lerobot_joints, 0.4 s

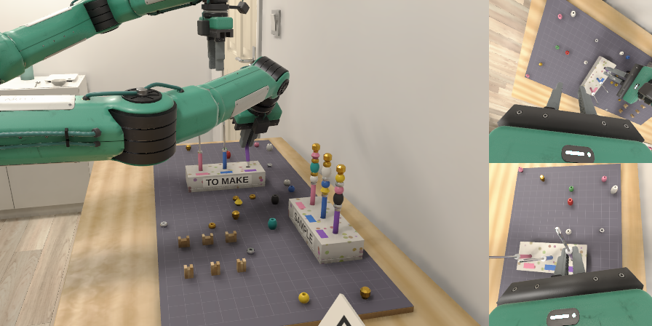R joints 87 -2 -81 47 -72 75 123, 712 156 116, -11 52 -85, 98 22 0, 9. L joints 114 42 -97 79 -74 102 -125, 659 296 286, 0 -1 -100, 29 -96 1, 32. Torso joints 550. Base. Camera 497 -869 450, 19 92 -35, 98 -20 0
{"right_j1.pos": 86.9, "right_j2.pos": -2.0, "right_j3.pos": -81.3, "right_j4.pos": 46.6, "right_j5.pos": -71.9, "right_j6.pos": 75.4, "right_j7.pos": 122.8, "right_grip.pos": 8, "left_j1.pos": 114.0, "left_j2.pos": 41.7, "left_j3.pos": -97.2, "left_j4.pos": 78.9, "left_j5.pos": -73.7, "left_j6.pos": 101.7, "left_j7.pos": -125.2, "left_grip.pos": 29, "t1.pos": 550.0, "forward.pos": 0.0, "left.pos": 0.0, "turn_left.pos": 0.0}

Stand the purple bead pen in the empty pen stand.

{"right_j1.pos": 86.3, "right_j2.pos": -2.0, "right_j3.pos": -81.8, "right_j4.pos": 46.4, "right_j5.pos": -72.2, "right_j6.pos": 75.2, "right_j7.pos": 122.5, "right_grip.pos": 0, "left_j1.pos": 114.0, "left_j2.pos": 41.7, "left_j3.pos": -97.2, "left_j4.pos": 78.9, "left_j5.pos": -73.7, "left_j6.pos": 101.7, "left_j7.pos": -125.2, "left_grip.pos": 29, "t1.pos": 550.0, "forward.pos": 0.0, "left.pos": 0.0, "turn_left.pos": 0.0}
